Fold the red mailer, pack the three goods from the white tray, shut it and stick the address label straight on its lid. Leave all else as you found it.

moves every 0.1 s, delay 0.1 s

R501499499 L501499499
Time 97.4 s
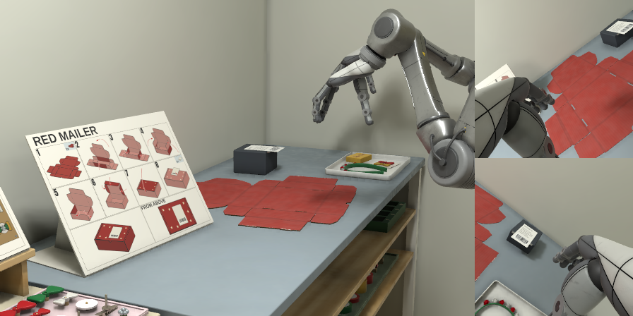C513 R587565789500600500408500538104t509490633i525612635m507613635r489613631e688557775 L561568655500600500592500462104t509510633i525388635m507387635r489387631e615584600

Li499500500m500502500
Li497500500m499521498r499511501
Li494500500m498547484r499545493
L500500498i493500500m500559458r500564468
R500498498 Lm501543453r501555443
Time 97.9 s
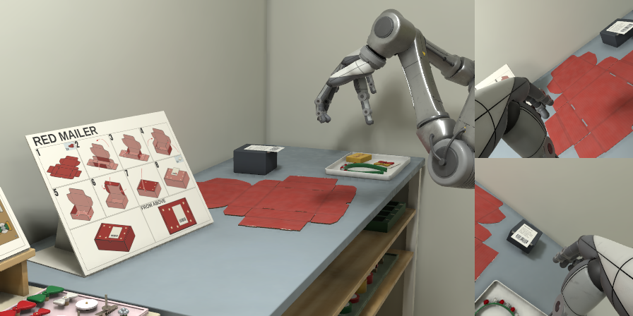C513 R587565789500600500408500538104t509490633i525612635m507613635r489613631e688557775 L561568655500600500592500462083t509510633i519388635m505434619r487431624e615584600

Li497500500m502519466r502526449
hold
Lm500501493r500500492
Lm500500495r500500497
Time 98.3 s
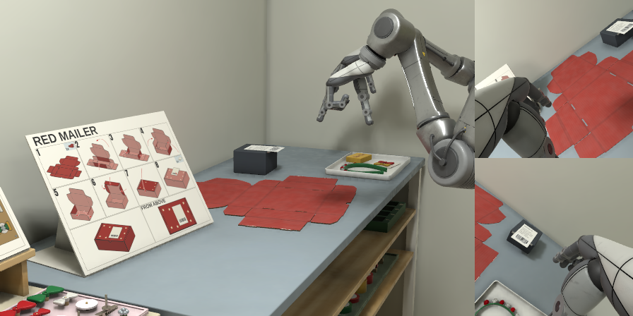C513 R587565788500600500408500538104t509490633i525612635m507613635r489613631e687557775 L561568655500600500592500462074t509510633i516388634m506453583r489457573e615584599

Ri499500500m500498500
Ri497500500m499479498r500489501
Ri494500500m498453484r499455493
Ri493500499m500441458r499436468
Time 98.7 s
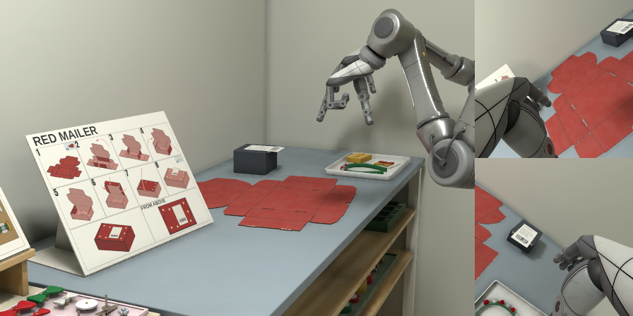C513 R587565788500600500408500538089t509490633i521612635m505578627r488584630e687557775 L561568655500600500592500462074t509510633i516388634m506453581r489457571e615584599

Rm501457453r500445443
Rm502481466r501474448
Rr501494475
Rm500499493r501499493
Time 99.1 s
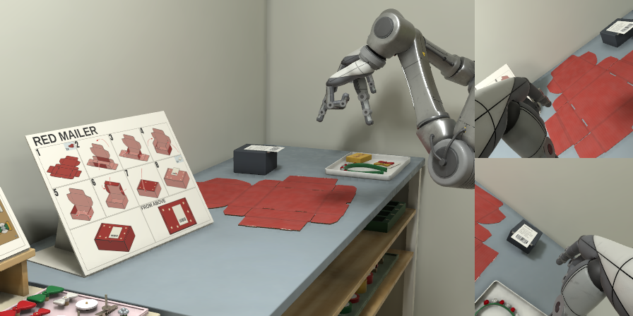C513 R587565788500600500408500538074t509490633i517612634m507547586r489543574e687557775 L561568655500600500592500462074t509510633i516388634m506453581r489457571e615584599

Rm500500495r501500497
Rm500500496
Rr500501498
hold
Rt500503501i499497501 L501499499t501497501i500504501
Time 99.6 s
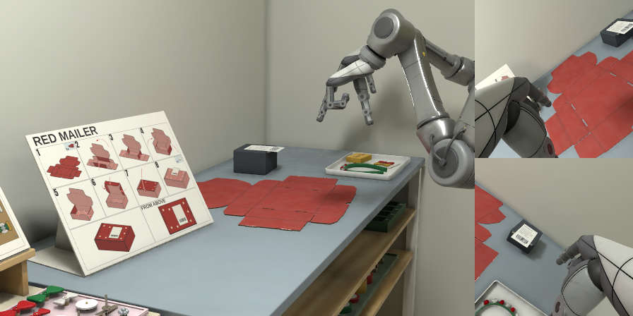C513 R587565788500600500408500538073t509490633i517612634m507547580r489543571e687557775 L561568655500600500592500462074t509510633i516388634m506453581r489457571e615584599

R489494494500493501500t501506501i499490502 L494493508500506500500t501494501i500508501
R473488487500484502500t501509501i499487502 L485485520501514500500t501494501i500508501e464487502
R461484482500477503500t502510500i500487500 L477480528501519500500t501495500i500506500e446479495
R458484480500476503500t501509500i500490498 L475479528501521500500t501497500e444475494
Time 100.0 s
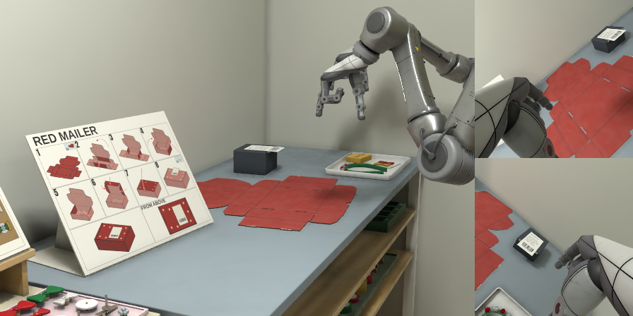C513 R575561784498600499401498516055t510501634i516597636m507547580r489543572e680553778 L554562663500600500583500444062t510503634i516398635m506453581r489457571e602580600

R459482480499475503500t501509499i500491495 L476478528501521500500t501497500e454476504
R461482480499475504500t502509495i500491492 L478477529501521501500t500499500i500502500
R462481481499475504500t502510492i500490490 L478477529502521501500t500494501i500507501m500500498r500500498e462474508
R461482481499476504500t503510490i501490493 L478477529502521501500t500499500i500499500m500500499r501500500e456468497
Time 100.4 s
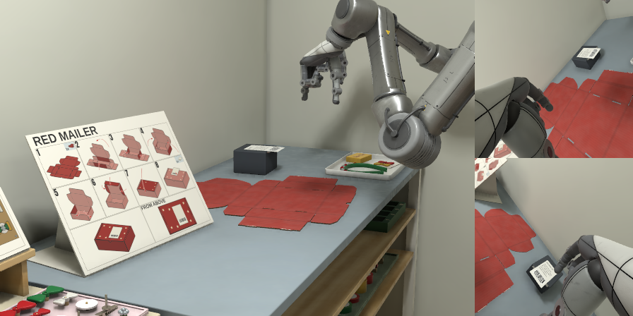C513 R561555777495600497401495485039t513511630i516586627m507547580r489543572e665546781 L546555674500600500565500424058t510501634i516400636m506453580r489457571e585569602

R459482480499476504500t502510492i500496496 L477478529502521500500i500498500e453462493
R458483479499476504500t502509496i501496499 L476478528502521500500m500500501r500500501e460463501
R459482480499475504500t500501498i500497499 L476478528502521500500
R460482481499475504500t500499499i500497500 L477477529502521500500
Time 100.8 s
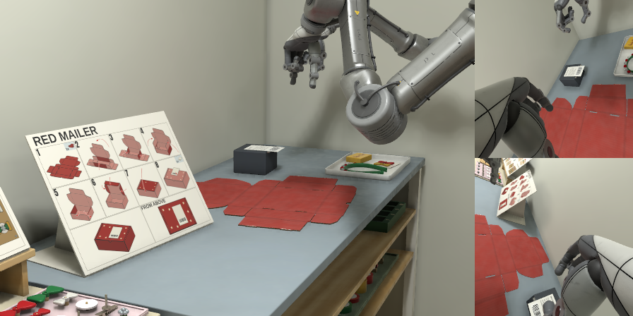C513 R543548769492600494412490453025t515521623i517579623m507547580r489543572e647537780 L536546687500600500540500408058t510500634i516399636m506453580r489457571e568555603

R460482482499476503500t500499500 L478477530502520500500
R460482481499476503500t500502500 L478478529502520501500
R472486485500483503500t501504500 L484484520502515501500
R488492492500492502500 L492491508
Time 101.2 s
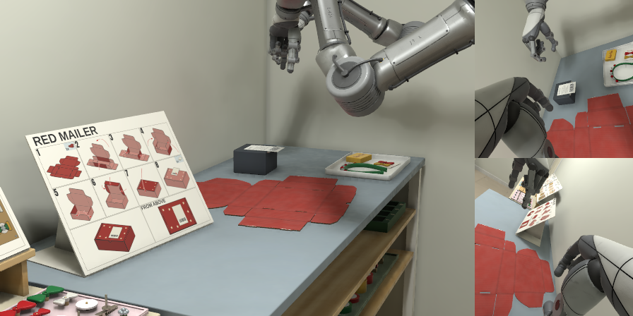C513 R527542762491599490433487427024t515522622i517578624m507547580r489543572e628525774 L526538699500600501513501401058t510500634i516398636m506453580r489457571e559542611

Ri501497499m500500499r500500499
R503497499i500501500m500500499r500500499
Rt500501500i500501500m501500500r501500500
Ri500501500m500500501r500500501
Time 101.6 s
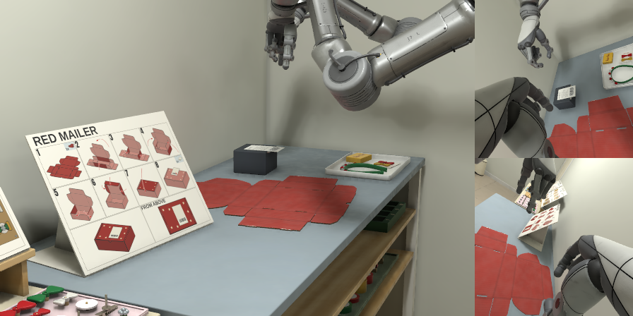C513 R528542762491599490433486427023t515524622i517578623m507547580r490543571e627525774 L527538699499600502513502401058t510500634i516398636m506453580r489457571e559541611

hold
L500500498
hold
L501499498
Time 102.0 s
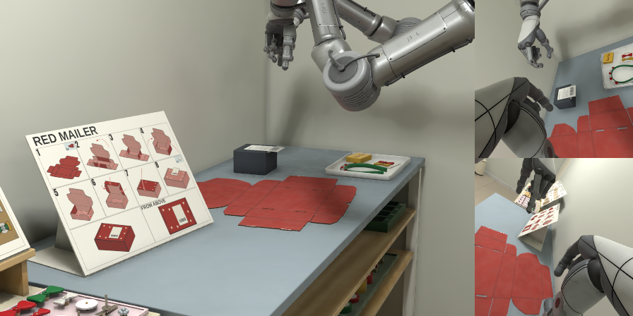C513 R527542762491599490433486427022t515524622i517578623m507547581r489543572e627525774 L526538699500600502513502401058t510500634i516398636m506453580r489457571e559541611

hold
hold
B500499502
B500496513
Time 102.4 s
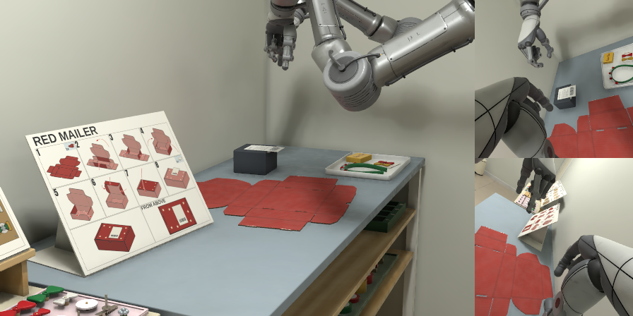C513 R527542762491599490433486427022t515524622i517578623m507547581r489543572e627525774 L526538698500600502514502401058t510500634i516398636m506453580r489457571e559541611

B500492528
B499489536
B499491530
hold
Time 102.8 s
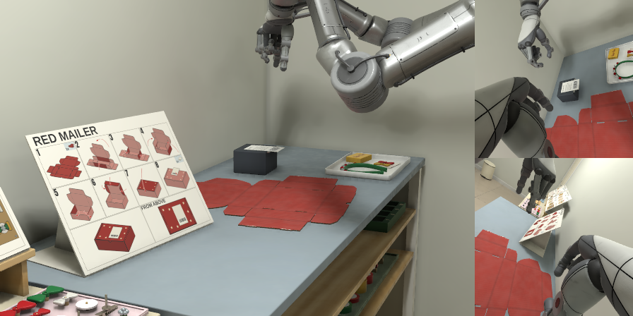C513 R519542752492599489440486421022t515524622i517578623m507547581r489543572e618525772 L524538688499600502522502402058t510500634i516398636m506453580r489457571e564541604

hold
hold
hold
Le497496496
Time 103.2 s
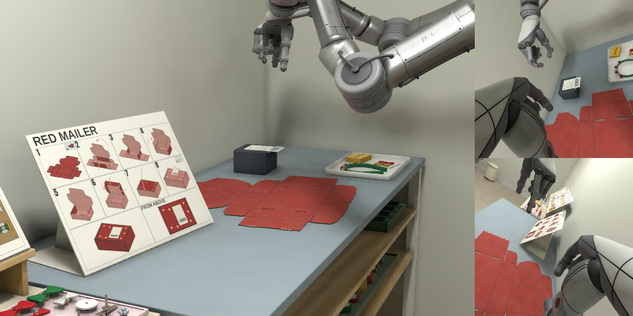C513 R519542751492599489440486421022t515524622i517578623m507547581r489543572e617525772 L523538688499600502522502403058t510500634i516398636m506453580r489457571e564541604

Le489484481
L501498499e482471467
Le480462462
Le482458464
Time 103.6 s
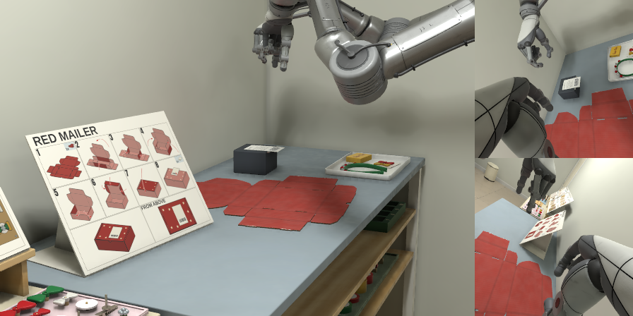C513 R519542751492599489440486421022t515524622i517578623m507547581r489543572e617525772 L524538688499600501522501403059t510500634i516398636m506453580r489457571e558531593

Le484455468
Le486453473
L501499499e489452477
Le491450482
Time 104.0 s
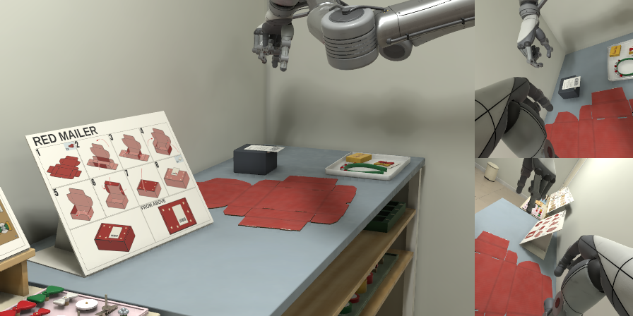C513 R519542751492599489440486421022t515524622i517578623m507547581r489543572e617525772 L523538688499600501522501403059t510500634i516398636m506453580r489457571e552512581

Le494456487
hold
hold
hold
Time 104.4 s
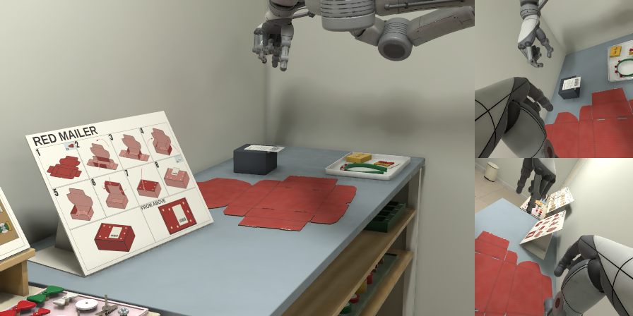C513 R519542751492599489440486421022t515524622i517578623m507547581r489543572e617525772 L524538688499600502522502403059t510500634i516398636m506453580r489457571e551501577

hold
Re500491504
Re504481513
Re506473518
Re506470518
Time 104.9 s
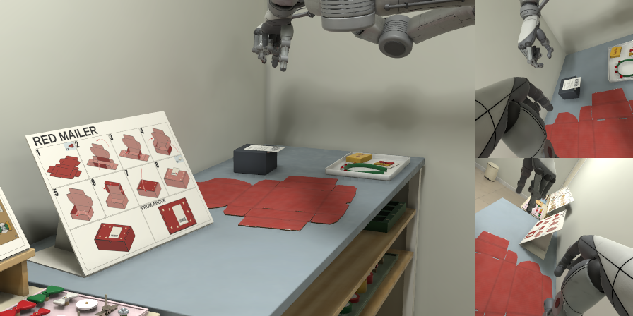C513 R519542751492599489440486421022t515524622i517578623m507547581r489543572e619519777 L523538688499600502522502403059t510500634i516398636m506453580r489457571e551501577

Re505467516 L501499499
Re503466513
Re502466510
Re499470506
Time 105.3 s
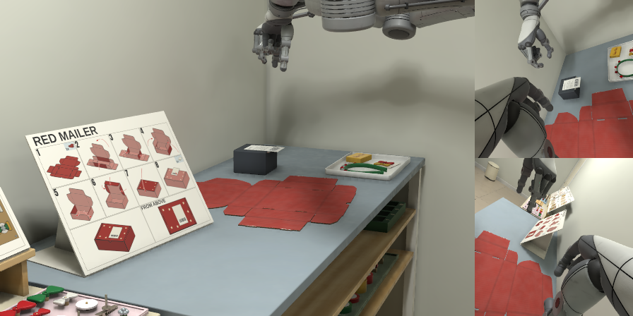C513 R519542751492599489440487421022t515524622i517578623m507547581r489543572e622505783 L523538688499600502522502403059t510500634i516398636m506453580r489457571e551501577

Re498480502
hold
hold
hold
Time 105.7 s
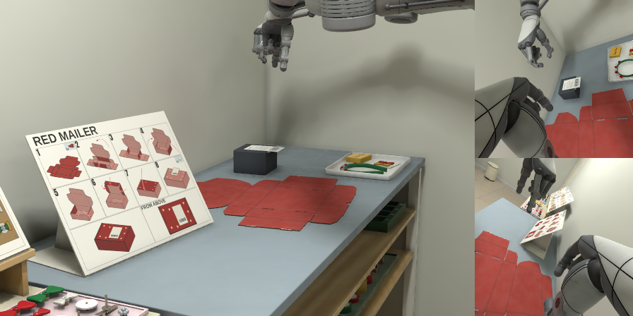C513 R519542751492599489440486421022t515524622i517578623m507547581r489543572e623500785 L523538688499600502522502403059t510500634i516398636m506453580r489457571e551501577

hold
R501500499 L501500499
R502503499e496505497 L501503499e499504502
R502508499e496510497 L501509499e499509502
R501514499e496516497 L501514499e500515502
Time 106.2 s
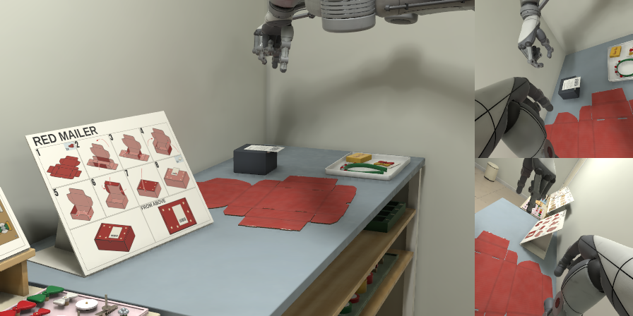C513 R519544751492599489440486421022t515524622i517578623m507547581r489543572e623502785 L524540688499600502522502403059t510500634i516398636m506453580r489457571e551502577

R500517499e495519496 L501518499e500519502
R501522499e496523496 L501522499e500523502
R502523499e496523497 L501524499e500523502
R502523499e496523497 L501523499e500523502
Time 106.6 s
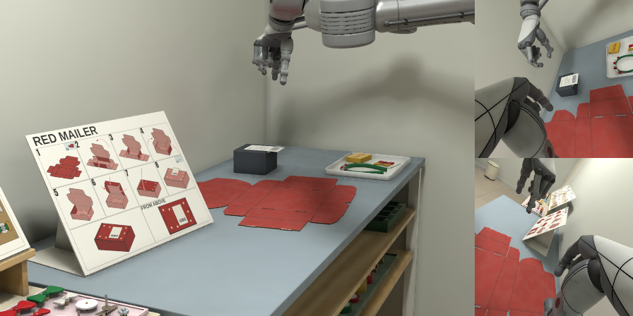C513 R519554751492599489440486421022t515524622i517578623m507547581r489543572e623510785 L523550688499600502522502403059t510500634i516398636m506453580r489457571e551511577

R501521499e496522497 L502520499e500522502
R501519499e496523497 L502519499e500522502
R501519499e496523497 L501520499e500523502
R501521499e496523497 L501521499e500523502
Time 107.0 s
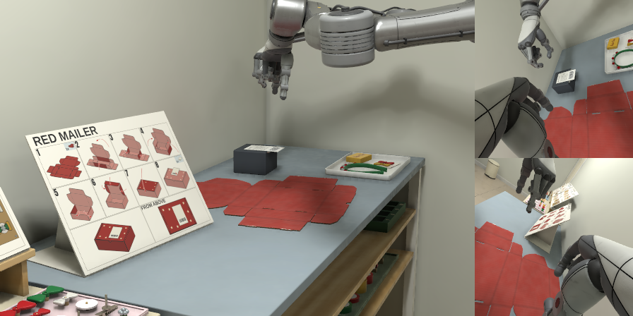C513 R519563751492599489440486421022t515524622i517578623m507547581r489543572e623519785 L524559688499600502522502403059t510500634i516398636m506453580r489457571e551520577

R501522499e496523497 L501522499e500523502
R501520499e496523497 L501521499e500523502
R502520498e496524497 L501521499e500523502
R502520498e496523497 L501520499e500522502
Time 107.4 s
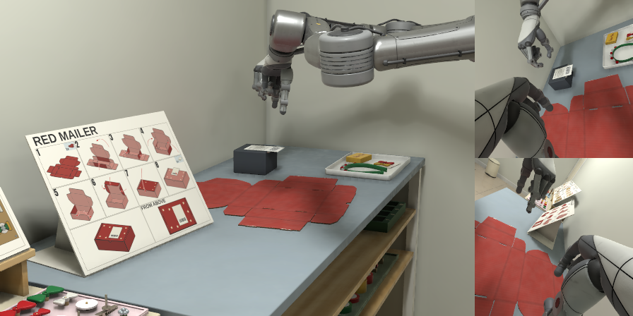C513 R519571751492599489440486421022t515524622i517578623m507547581r489543572e623528785 L524567688499600502522502403059t510500634i516398636m506453580r489457571e551529577

R501520499e496521497 L501520499e500521502
R501519499e496521497 L501519499e500521502
R501518499e496521497 L501519499e500521502
R501518499e496521497 L501518499e500521502
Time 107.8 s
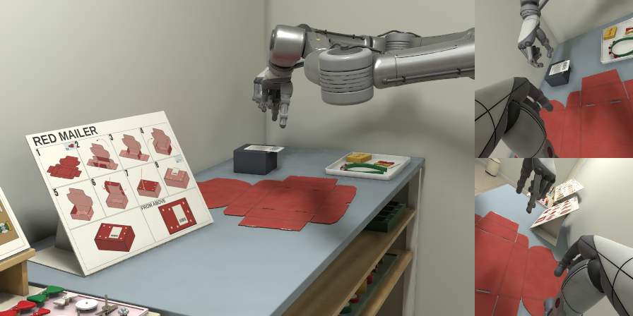C513 R519580751492599489440486421022t515524622i517578623m507547581r489543572e623536785 L523577688499600502522502403059t510500634i516398636m506453580r489457571e551537577

R501518499e496521497 L501518499e499521502
R501521499e496523497 L501521499e500523502
R501520499e496522497 L501520499e500522502
R501518499e496521497 L501518499e500520502
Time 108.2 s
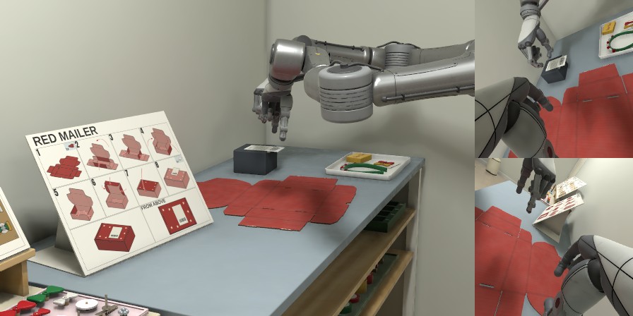C513 R519588751492599489440486421022t515524622i517578623m507547581r489543572e623545785 L524584688499600502522502403059t510500634i516398636m506453580r489457571e551546577

R501517499e496520497 L501517500e499519502
R502520499e497522497 L501520499e499523502
R501521499e497523497 L501521499e500523502
R501518499e496521497 L501519499e500521502
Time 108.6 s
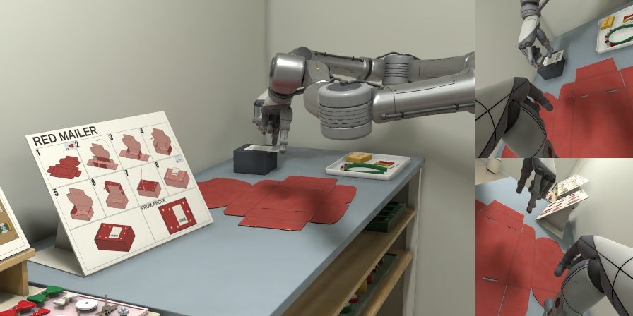C513 R519596751492599489440486421022t515524622i517578623m507547581r489543572e623553785 L524592688499600502522502403059t510500634i516398636m506453580r489457571e551554577

R501517499e496519497 L501517500e500519502
R501516499e497519498 L501517499e499519502
R501515499e496519498 L501515499e499518502
R501511500e496517498 L501512499e499516502
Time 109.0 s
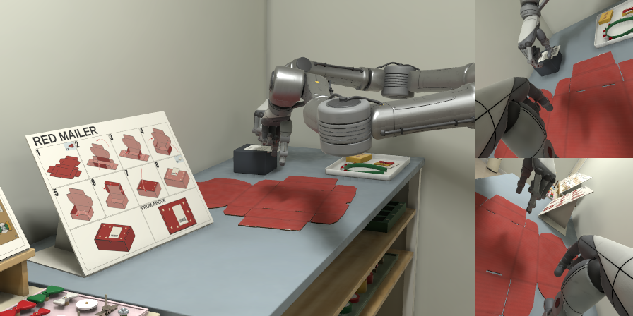C513 R519604751492599489440486421022t515524622i517578623m507547581r489543572e623561785 L524600688499600502522502403059t510500634i516398636m506453580r489457571e551562577

R501506500 L501506500
hold
L501499499
hold
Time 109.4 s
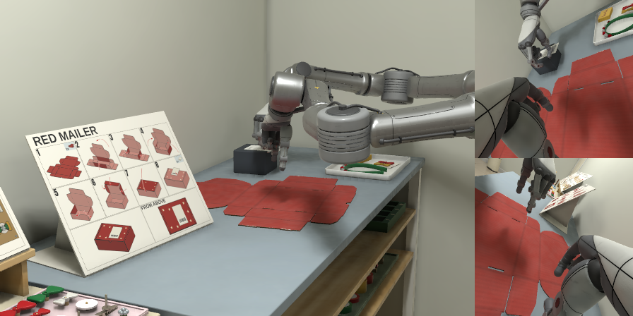C513 R519605751492599489440486421022t515524622i517578623m507547581r489543572e623563785 L524601688499600502522502403059t510500634i516398636m506453580r489457571e551564577

hold
hold
R503516497 L504515499
R505532496 L506530499
